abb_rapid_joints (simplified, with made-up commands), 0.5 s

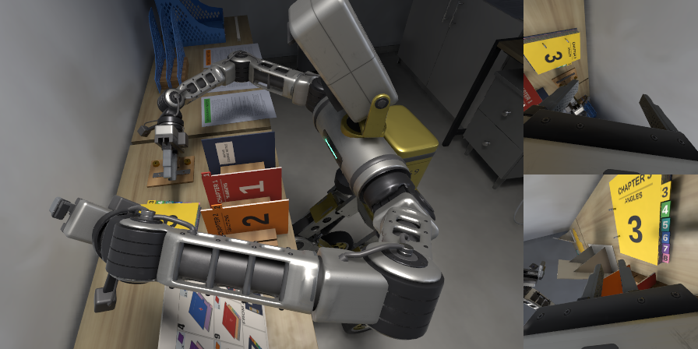R joints 97 49 -91 90 -45 50 39, 524 -85 152, 18 83 -53, -9 -52 -85, 28. L joints -43 140 52 72 -19 47 -105, 600 163 331, 53 -69 -49, 64 -6 77, 110. Torso joints 241. Base. Camera 382 503 728, -12 -67 -74, -97 23 -5
T_ROB_R: MoveAbsJ [96.6,48.9,-90.7,90.4,-44.6,49.9,38.6], v10, fine, tool0;
T_ROB_R: g_MoveTo 27.6;
T_ROB_L: MoveAbsJ [-42.8,140.3,52.4,71.6,-19.5,47.3,-104.7], v10, fine, tool0;
T_ROB_L: g_MoveTo 110.0;
Set_torso [241.4];
Set_base [0.0,0.0,0.0];

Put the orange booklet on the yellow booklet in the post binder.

T_ROB_R: MoveAbsJ [118.5,36.7,-99.0,93.6,-52.4,63.3,63.2], v200, fine, tool0;
T_ROB_R: g_MoveTo 23.1;
Set_base [-0.2,-0.1,0.0];
